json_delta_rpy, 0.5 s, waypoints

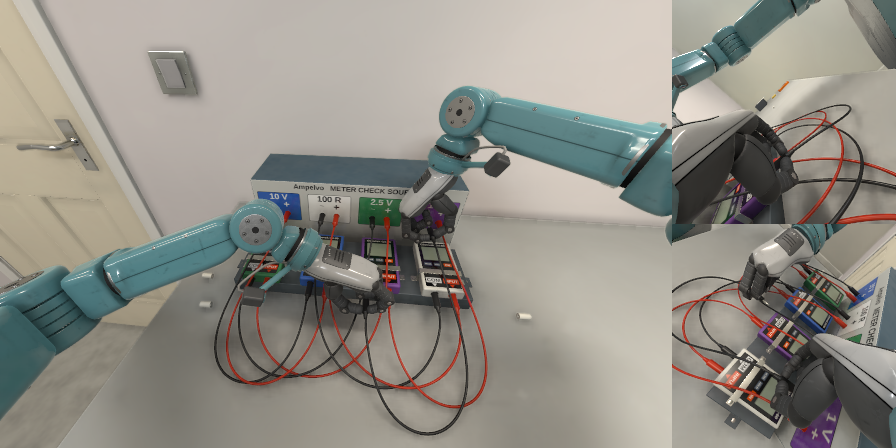R 576 -136 101, -9 -43 -90, 2 90 -44, 0, tips 17 36 106, 19 56 107, 6 45 63. L 442 -19 53, -2 -34 -94, 5 94 -34, 0, tips 18 -35 106, 19 -55 108, 7 -45 63. Base. Head 6 38. Camera 194 9 422, 79 8 -61, 10 -100 0

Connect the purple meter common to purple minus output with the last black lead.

{"right": {"position": {"x": 21.9, "y": 2.2, "z": -16.6}, "rotation": {"roll": 0.1, "pitch": -0.5, "yaw": 0.0}, "thumb": {"thumb_x": 1.2, "thumb_y": 11.7, "thumb_z": -5.7}, "index": {"index_x": 2.8, "index_y": -13.2, "index_z": -10.0}, "middle": {"middle_x": 0.0, "middle_y": -0.5, "middle_z": 0.6}}, "left": {"position": {"x": 11.4, "y": -9.9, "z": -20.0}, "rotation": {"roll": -0.3, "pitch": -0.5, "yaw": 0.0}, "thumb": {"thumb_x": 1.6, "thumb_y": -12.5, "thumb_z": -6.5}, "index": {"index_x": 3.1, "index_y": 13.9, "index_z": -9.9}, "middle": {"middle_x": 0.0, "middle_y": -0.1, "middle_z": 0.0}}}
